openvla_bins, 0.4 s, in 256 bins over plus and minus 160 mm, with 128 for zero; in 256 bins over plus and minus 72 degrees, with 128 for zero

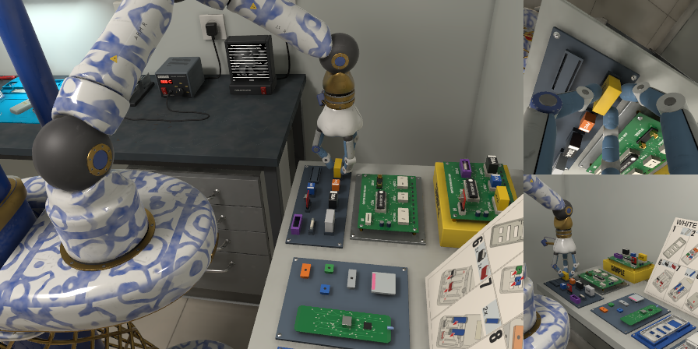R 171 -24 1007, 11 80 59, 97 4 -24, 22, tips 0 -19 147, 16 10 147, -16 9 147. Base. Camera 629, -11 -80 -59

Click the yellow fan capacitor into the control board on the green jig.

128 128 128 128 128 128 0 128 138 123 116 121 121 139 121 121 128 128 128
